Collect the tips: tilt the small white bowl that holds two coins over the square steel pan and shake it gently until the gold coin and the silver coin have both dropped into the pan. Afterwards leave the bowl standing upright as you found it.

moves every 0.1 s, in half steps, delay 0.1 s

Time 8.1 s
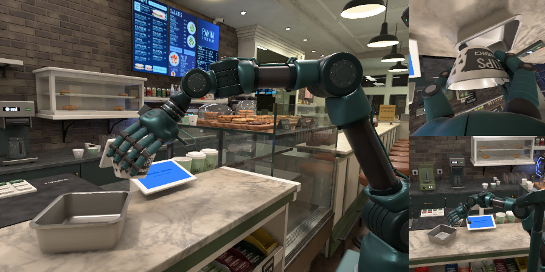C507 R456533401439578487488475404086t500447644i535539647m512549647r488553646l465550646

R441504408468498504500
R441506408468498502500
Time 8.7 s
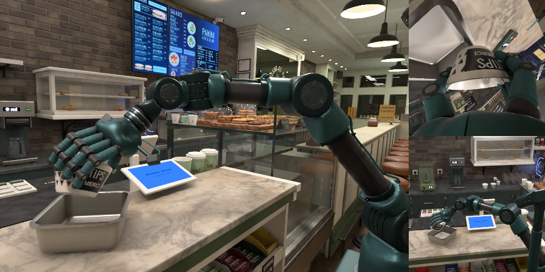C507 R437535370438568462490444417086t500447644i535539647m512549647r488553646l465550646

R468504450480500502500
R484502475
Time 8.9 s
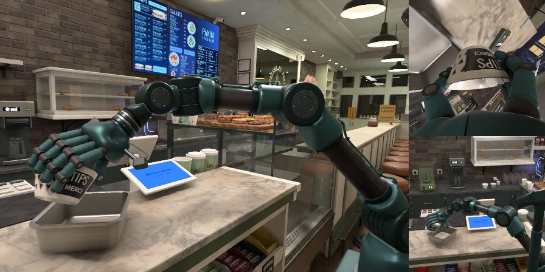C507 R433536363438565456490438422086t500447644i535539647m512549647r488553646l465550646

hold
hold
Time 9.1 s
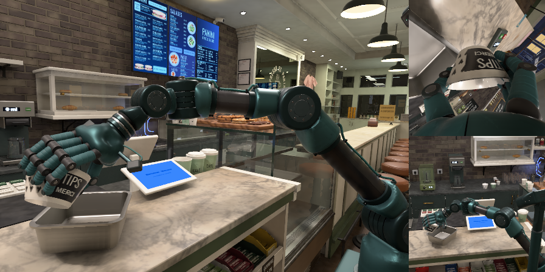C507 R432536361438564455490436424086t500447644i535539647m512549647r488553646l465550646

hold
R500500504490506497500
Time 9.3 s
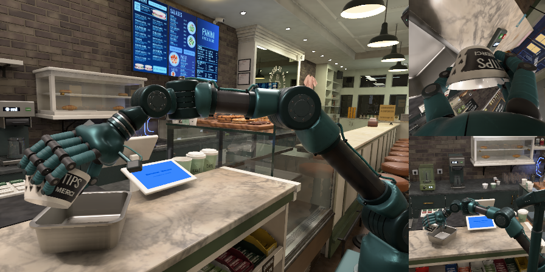C507 R432536361437563455490436424086t500447644i535539647m512549647r488553646l465550646

R498500506481514493500
R499500508473520490500
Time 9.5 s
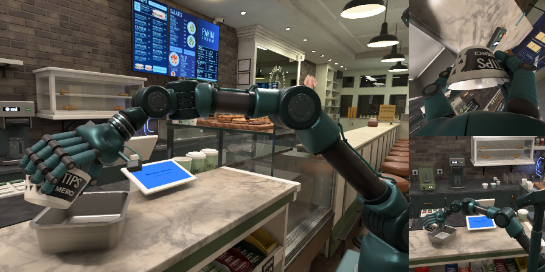C507 R432536362437562454487433427086t500447644i535539647m512549647r488553646l465550646

R498500506471520488500
R497502508469520486500
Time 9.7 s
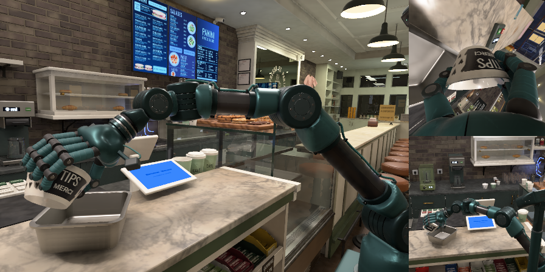C507 R431536362436560452480427435086t500447644i535539647m512549647r488553646l465550646

R497502510469520486500
R499504512469520486500
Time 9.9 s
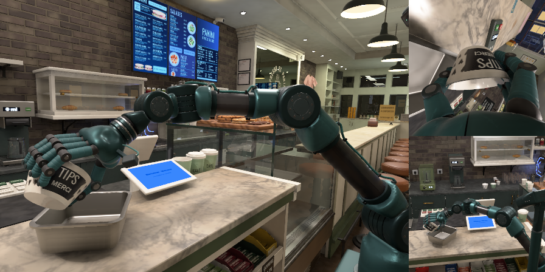C507 R431536363435559451474423442086t500447644i535539647m512549647r488553646l465550646

R499504512469518486500
R499504510469518486500
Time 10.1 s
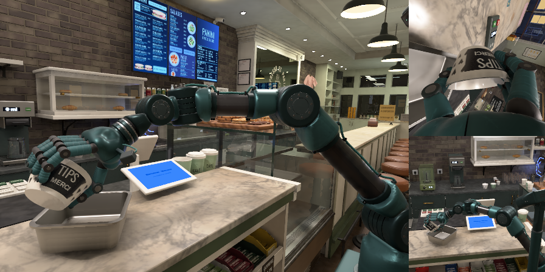C507 R431536364434556449464418456086t500447644i535539647m512549647r488553646l465550646

R499504512467516487500
R499502512467516487500
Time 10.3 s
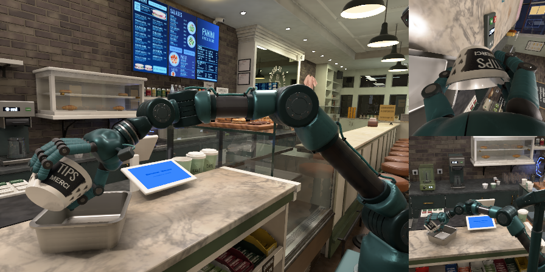C507 R431537365434554447459416465086t500447644i535539647m512548647r488553646l465550646

R499502514467514487500
R501502512467514487500
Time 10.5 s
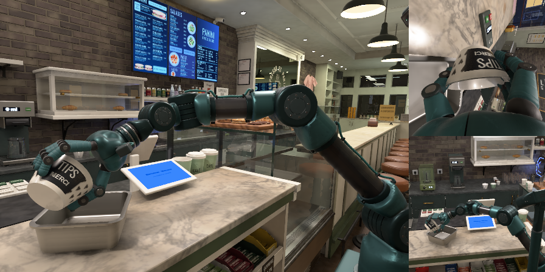C507 R430537367433551445453414478086t500447644i535539647m512548647r488553646l465550646

R501502516465512487500
R501502516465512487500
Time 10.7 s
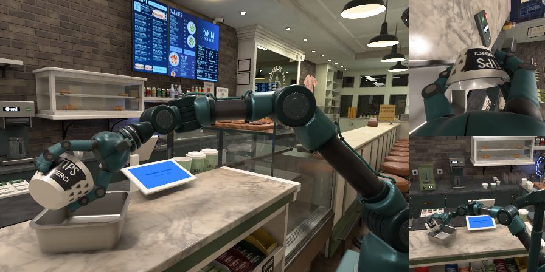C507 R430537368433547443449415490086t500447644i535539647m512548647r488553646l465550646

R501502512465510487500
R498502502467508487500
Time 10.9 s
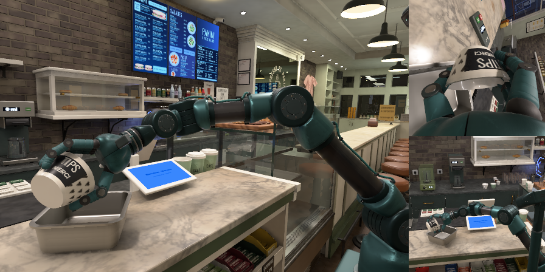C507 R431537369432542439443418506086t500447644i535539647m512548647r488553646l465550646

R496502498469506488500
R505500518471506490500
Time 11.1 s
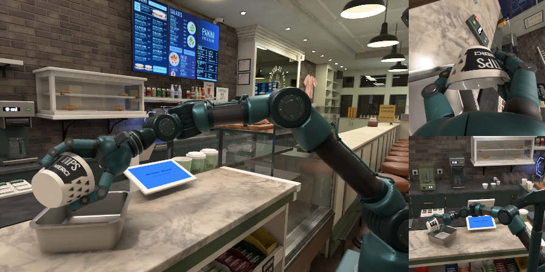C507 R430538369433538437440422517086t500447644i535539647m512548647r488553646l465550646

R513498541473504492500
R506498524473504492500
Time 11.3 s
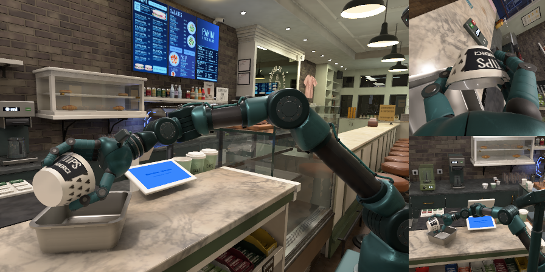C507 R431538372432534435438426526086t500447644i535539647m512548647r488553646l465550646

R495500490475502492500
R500500500477502494500
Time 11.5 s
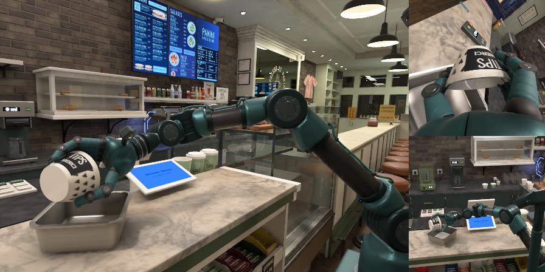C507 R431537373433530432436431533086t500447644i535539647m512548647r488553646l465550646

R510498531480502496500
R505498518484500495500
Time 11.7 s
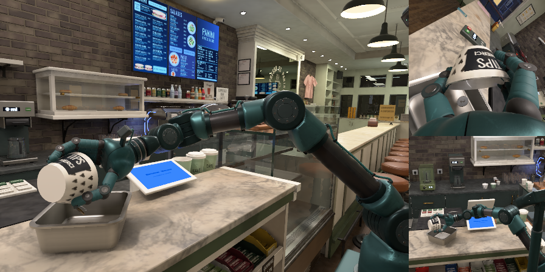C507 R432537374433526431435435539086t500447644i535539647m512548647r488553646l465550646

R493500483486500495500
R495502486490500497500
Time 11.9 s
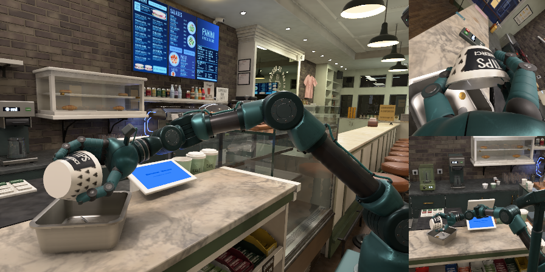C507 R432537376433524430434437542086t500447644i535539647m512548647r488553646l465550646

R505498516492500499500
R508498521
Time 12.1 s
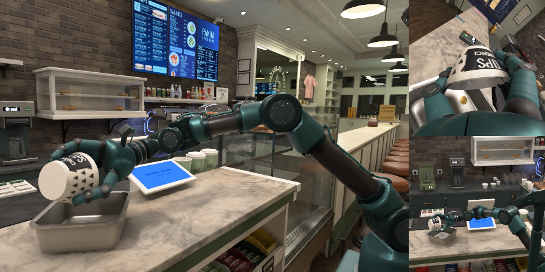C507 R432537374433521429433440545086t500447644i535539647m512548647r488553646l465550646

R505498510
hold
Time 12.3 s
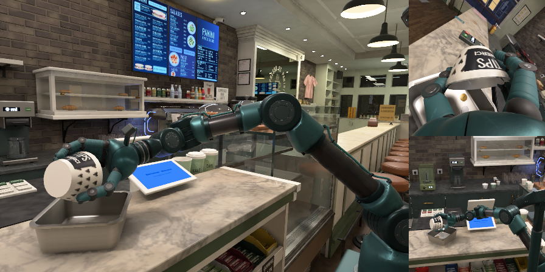C507 R432537376433521428433441545086t500447644i535539647m512548647r488553646l465550646

R500500500
hold
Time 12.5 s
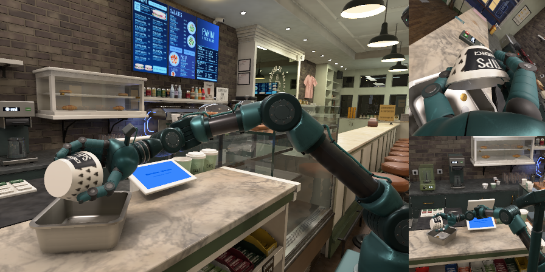C507 R432537376433521428433441545086t500447644i535539647m512548647r488553646l465550646

R500498502506498502500
R502496504514494505500
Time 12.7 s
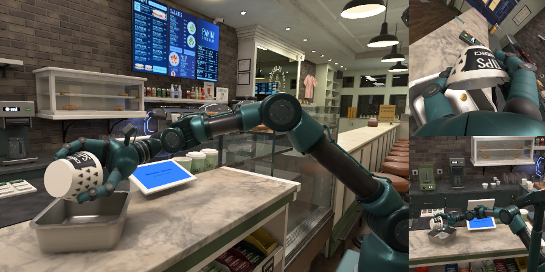C507 R432537376433521428433441545086t500447644i535539647m512548647r488553646l465550646

R507492511523488508500
R514490521529486510500
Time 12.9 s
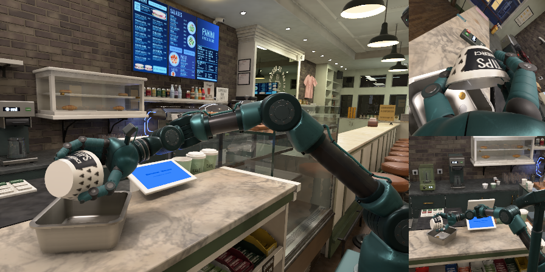C507 R433537377435524428433437539086t500447644i535539647m512548647r488553646l465550646

R523488536533486511500
R534486550535488511500
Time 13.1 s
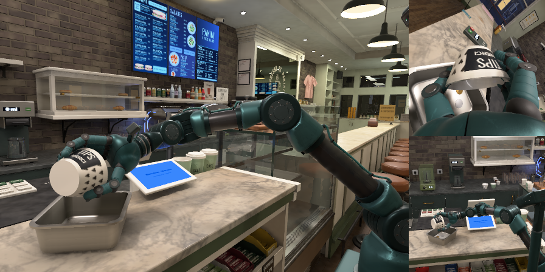C507 R434536378437528428434432532086t500447644i535539647m512548647r488553646l465550646

R547486567537490511500
R558490580537492511500
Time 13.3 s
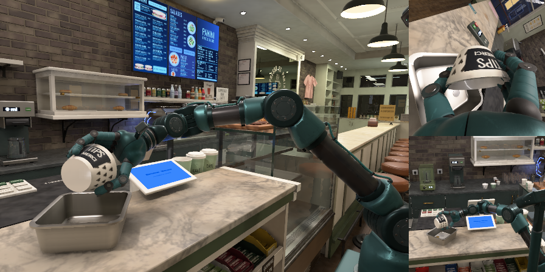C507 R438535385439536429436425517086t500447644i535539647m512548647r488553646l465550646

R563492589537494509500
R565492593535498507500
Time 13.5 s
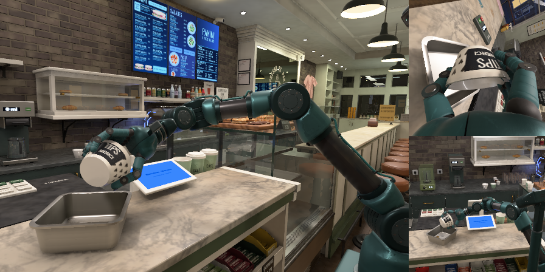C507 R444534393439542433439421506086t500447644i535539647m512548647r488553646l465550646

R570492595535498505500
R570494597534498503500
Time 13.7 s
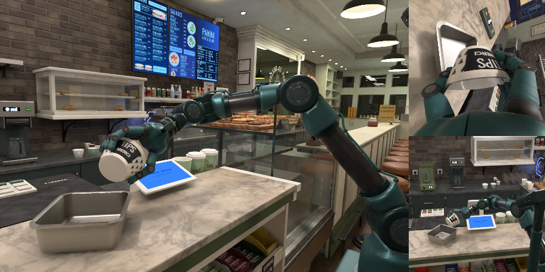C507 R451533403438548438442419496086t500447644i535539647m512548647r488553646l465550646

R568494597532498501500
R568492595532500501500
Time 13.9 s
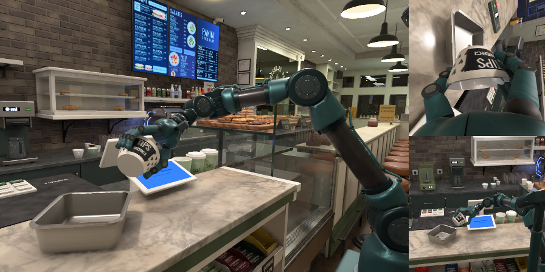C507 R458533413438554443443419485086t500447644i535539647m512548647r488553646l465550646

R568494597534500501500
R570494595534500501500
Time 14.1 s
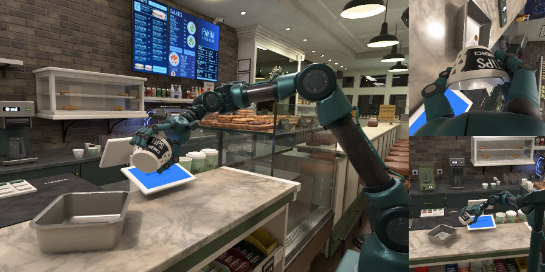C507 R465532423437560450444421477086t500447644i535539647m512548647r488553646l465550646

R568496597534500499500
R568494595534500497500
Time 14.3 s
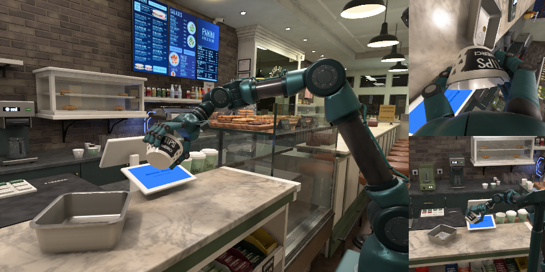C507 R472532432437564457444424467086t500447644i535539647m512548647r488553646l465550646

R568496597534500495500
R568496595532500496500
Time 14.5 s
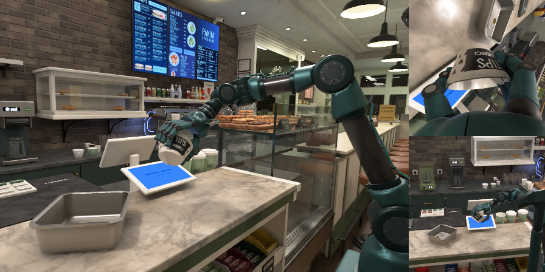C507 R477532440437568463444427460086t500447644i535539647m512548647r488553646l465550646

R566496595532498496500
R566496595534498495500
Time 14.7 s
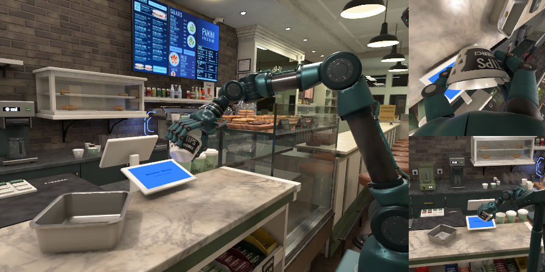C507 R486531452438574472443434451086t500447644i535539647m512548647r488553646l465550646

R566496597534500493500
R568496595533502491500
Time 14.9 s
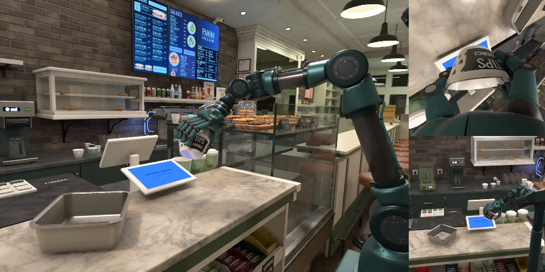C507 R493531462440577481443441443086t500447644i535539647m512548647r488553646l465550646

R568498595531500492500
R568498595531500492500
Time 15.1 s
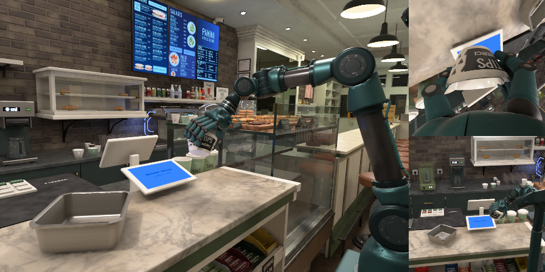C507 R500531472442581490441450437086t500447644i535539647m512548647r488553646l465550646

R566502597533500489500
R566506597533500487500
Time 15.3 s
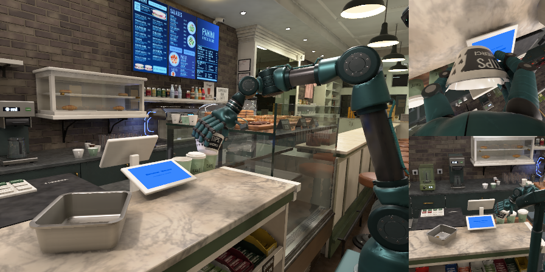C507 R507531481444583498441458431086t500447644i535539647m512548647r488553646l465550646

R563520593531500488500
R563536591531502488500
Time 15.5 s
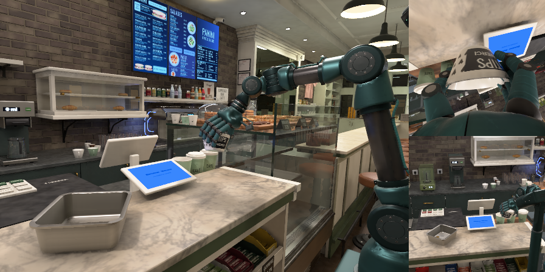C507 R513532491448585507439469427086t500447644i535539647m512548647r488553646l465550646

R554554578531502486500
R543570563529500486500
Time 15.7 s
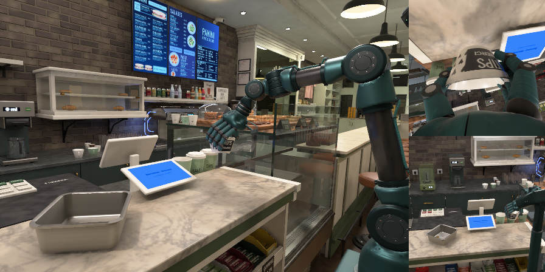C507 R520536500451586516438479424086t500447644i535539647m512548647r488553646l465550646

R527580542523500488500
R516582523515502493500
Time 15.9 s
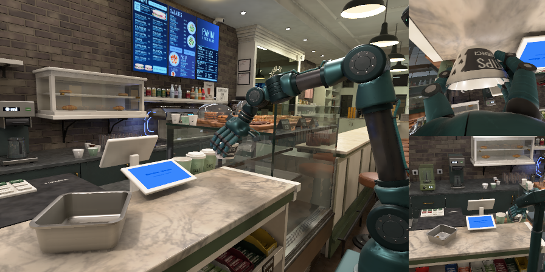C507 R524544506455586524438489422086t500447644i535539647m512548647r488553646l465550646

R505574510
R500564504
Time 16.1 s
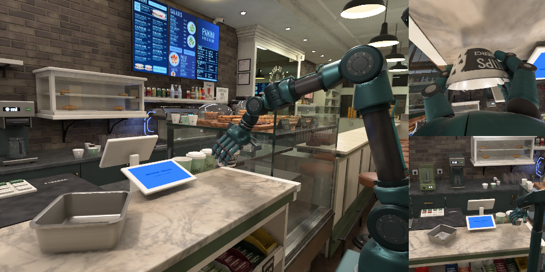C507 R525552508457586528437494422086t500447644i535539647m512548647r488553646l465550646

R500548500
R500536498
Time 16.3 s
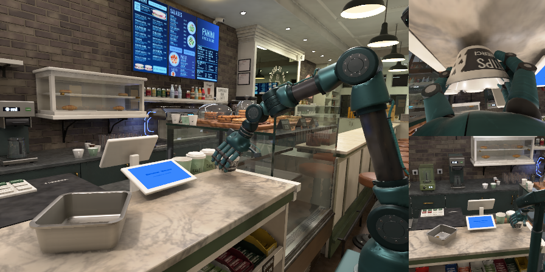C507 R525558509457586528437494423086t500447644i535539647m512548647r488553646l465550646

R500522498
R500510500
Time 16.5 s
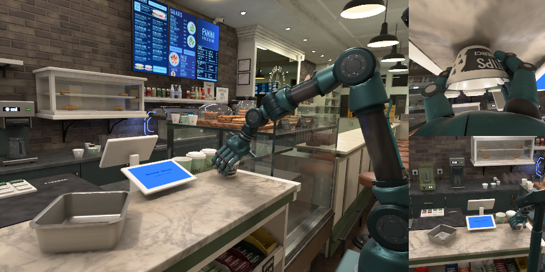C507 R525562508457586528437494423086t500447644i535539647m512548647r488553646l465550646

hold
hold
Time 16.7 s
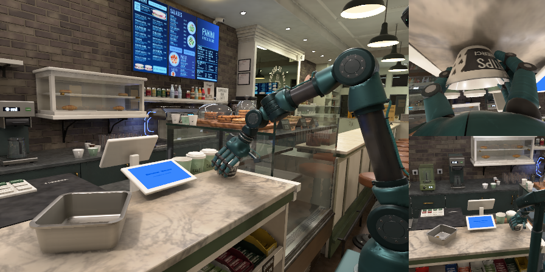C507 R525562508457586528437494423086t500447644i535539647m512548647r488553646l465550646

hold
R500500500t500510501m500494500r500492501l500495500
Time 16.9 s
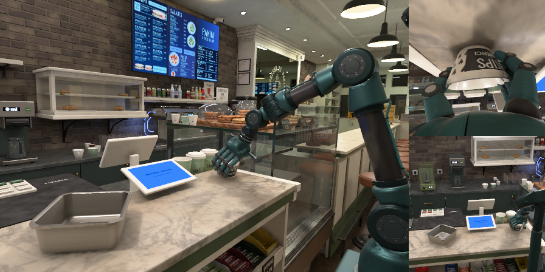C507 R525563508457586528437494423086t500447644i535539647m512548647r488553646l465550646

Rt500499500m500500501r500500501l500500501
Ri500501500m500501500r500501500l500501500
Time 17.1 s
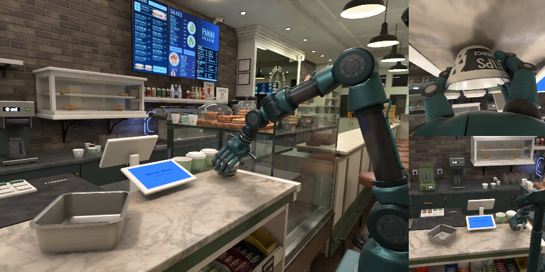C507 R525563508457586528437494423087t500446644i535539647m512549647r488554646l465551646

hold
Rt500501500i500502500m500501500r500499500l500500499
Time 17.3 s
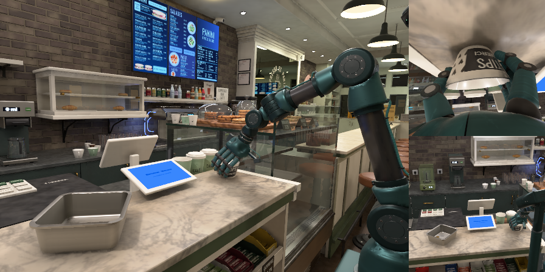C507 R525563508457586528437494423091t500444644i535540647m512550647r488556646l465552646

Rt500500501i500502500r500499500l500501500
Rt500496500i500506500m500505500r500503500l500504500
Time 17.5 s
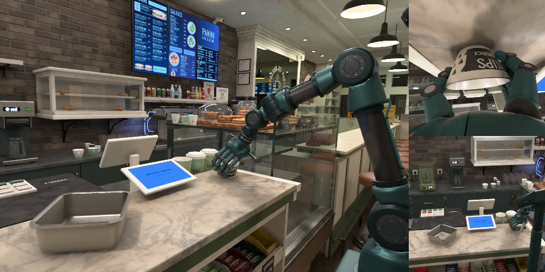C507 R525563508457586528437494423091t500444644i535541647m512551647r488556646l465553646

Rt500492500i500512500m500509499r500507500l500508500
Rt500487499i500518500m500513499r500509501l500511500
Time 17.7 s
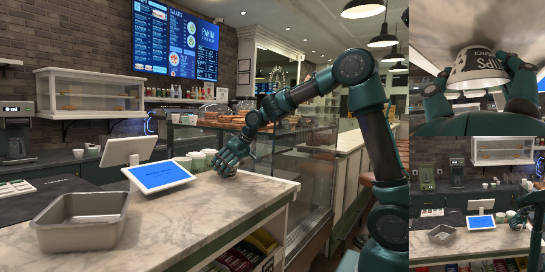C507 R525563508457586528437494423094t500443644i535542647m512552647r488557646l465554646

Rt500486499i500519500m500512500r500510501l500510501
Rm500506500r500505501l500505501
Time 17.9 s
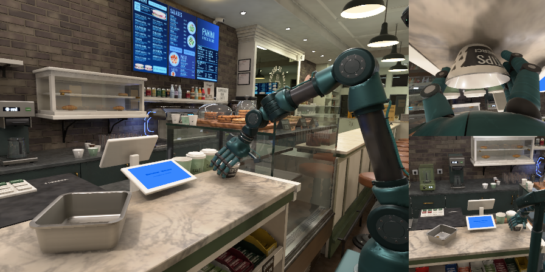C507 R525562508457586528437494423110t500435644i535555647m512562647r488564646l465562646

Rt500496500r500501500l500501500
Rt500502501r500497500
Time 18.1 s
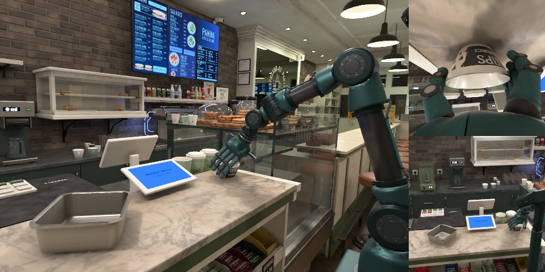C507 R525562508457586528437494423119t500429644i535564647m512566647r488568647l465566647

Rr500498500
R502494498t500500501i500503500m500502500r500501500l500503500
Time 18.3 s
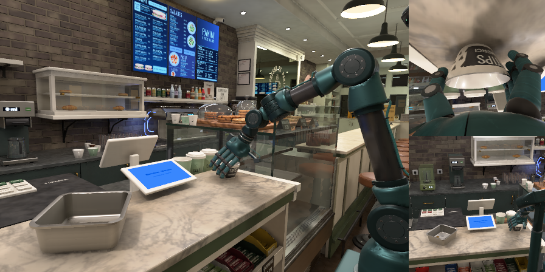C507 R525562508457586528437494423117t500431644i535565647m512565647r488566647l465565647

R510482493t500495500i500507500m500506500r500506500l500506500
R519462488t500492500i500508500m500506500r500506500l500508500
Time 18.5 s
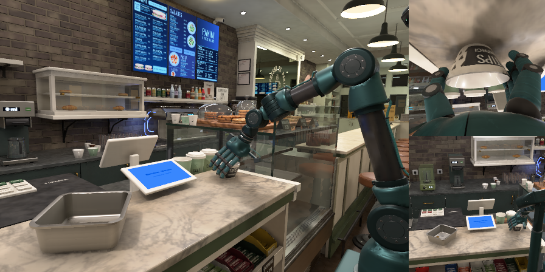C507 R526562508457586528437494423118t500431645i535567647m512567647r488567647l465567647

R529444482t500494500m500506500r500506500
R534424477r500503500
